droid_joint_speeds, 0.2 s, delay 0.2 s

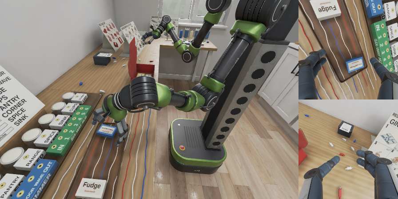R joints 38 11 123 59 -115 42, 554 -384 195, 85 3 -53, 26 -90 36, 40, tips 0 -29 146, 12 28 147, -12 28 146. L joints 37 20 100 41 -79 120, 601 509 100, 34 12 -93, 87 -43 26, 109, tips 0 63 145, 12 -62 147, -12 -62 147. Torso joints 550. Base. Camera 436 817 506, 3 -79 -62, -100 -7 4

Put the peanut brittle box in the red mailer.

[0.00, 0.00, 0.00, 0.00, 0.00, 0.00, 0.68, 0.000, 0.000, 0.000, 0.000, 0.000, 0.000, 0.000, 0.000, 0.000, 0.32, 0.57, -0.86, 0.04, 0.18, -0.06, 0.14, 0.000, 0.000, 0.000, 0.000, 0.000, 0.000, 0.000, 0.000, 0.000, 0.000, 0.000, 0.000, 0.00]
